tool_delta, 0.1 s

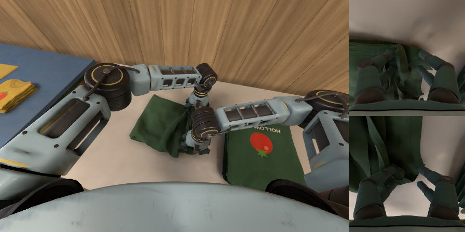R 85 502 154, 0 100 0, 97 0 -26, 44, tips 19 -30 131, 19 30 131, -19 31 131, -19 -31 131. L 110 500 343, 0 100 0, 97 0 -26, 46, tips 19 31 131, 19 -31 131, -19 -31 131, -19 31 131. Base. Head 0 58. Camera 539, 0 85 53, 100 0 0

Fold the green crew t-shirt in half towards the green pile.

R498500487500500500501t500500500i500500501m500500500r500499499 L500500492500500500499t500500500i500500500m500500500r500500500 B500500500 E500500
